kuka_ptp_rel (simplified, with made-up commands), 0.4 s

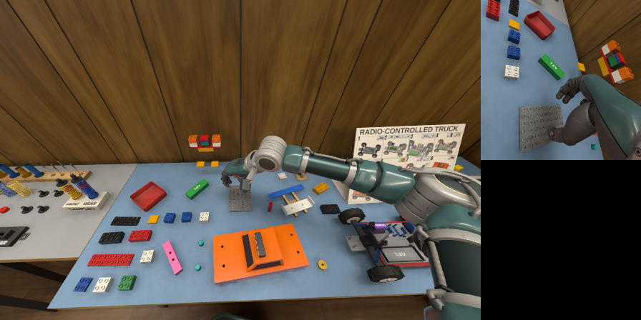R joints 85 27 -91 106 77 -52 9, 486 105 931, 5 -1 -100, 31 95 0, 51, tips 15 14 124, 24 80 125, 7 80 125, -10 40 66, -21 39 59. Torso joints 662. Base. Camera 136 15 1390, 72 16 -67, 21 -98 0

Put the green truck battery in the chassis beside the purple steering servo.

PTP_REL {A1 -0.62, A2 -15.62, A3 -0.65, A4 -13.69, A5 -2.77, A6 -0.34, A7 7.71}
GRIP(51.2)
SET_torso({t1 -2.8})
